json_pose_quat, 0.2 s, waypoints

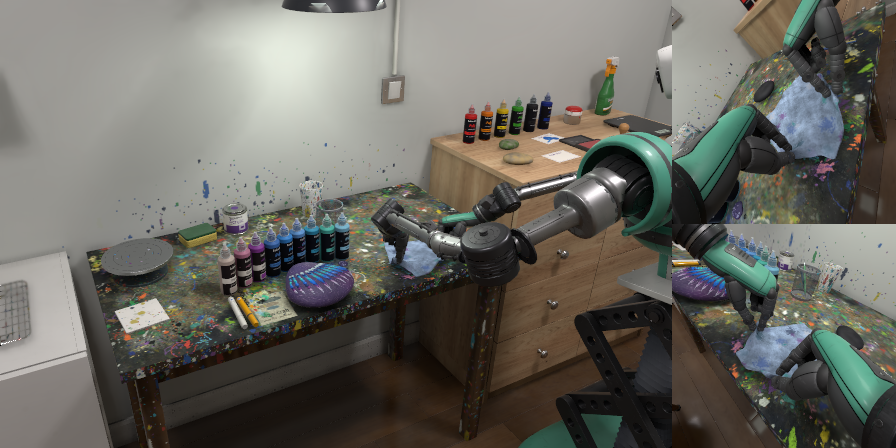R 467 304 38, -13 43 -90, 88 46 10, 0, tips 17 36 126, 16 52 126, 6 45 63, -10 43 56, -22 42 51. L 504 414 36, 10 -7 -99, -69 71 -12, 0, tips 15 -38 125, 16 -53 126, 6 -45 63, -10 -43 56, -22 -42 51. Camera -598 1181 812, 79 -41 -45, -46 -89 0
{"right": {"position": [0.467, 0.304, 0.038], "rotation": [0.166, -0.493, -0.840, -0.156], "gripper": 0.000, "thumb": [0.017, 0.036, 0.126], "index": [0.016, 0.052, 0.126], "middle": [0.006, 0.045, 0.063], "ring": [-0.010, 0.043, 0.056], "little": [-0.022, 0.042, 0.051]}, "left": {"position": [0.504, 0.414, 0.036], "rotation": [0.033, -0.375, 0.925, -0.051], "gripper": 0.000, "thumb": [0.015, -0.038, 0.125], "index": [0.016, -0.053, 0.126], "middle": [0.006, -0.045, 0.063], "ring": [-0.010, -0.043, 0.056], "little": [-0.022, -0.042, 0.051]}}

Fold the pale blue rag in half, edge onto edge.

{"right": {"position": [0.463, 0.305, 0.023], "rotation": [0.173, -0.495, -0.838, -0.151], "thumb": [0.017, 0.058, 0.118], "index": [0.020, 0.033, 0.118], "little": [-0.021, 0.042, 0.051]}, "left": {"position": [0.500, 0.415, 0.022], "rotation": [0.028, -0.375, 0.925, -0.047], "thumb": [0.020, -0.076, 0.105], "index": [0.024, -0.018, 0.105], "little": [-0.021, -0.042, 0.051]}}
